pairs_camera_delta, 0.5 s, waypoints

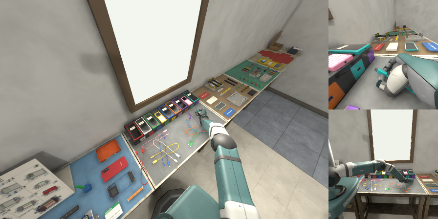R 317 22 1064, -41 -5 91, 81 -47 34, 0, tips 20 39 105, 19 58 107, 6 45 63. Base. Head 52 50. Camera 825, 0 -64 -77

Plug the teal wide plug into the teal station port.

position x=-2 y=+1 z=+2 rotation rx=+0.1 ry=-0.2 rz=+0.4 grip=+18 thumb thumb_x=-4 thumb_y=-17 thumb_z=+1 index index_x=-2 index_y=+10 index_z=+1 middle middle_x=+1 middle_y=-3 middle_z=+8 | base forward=+0 left=+0 turn_left=+0.0
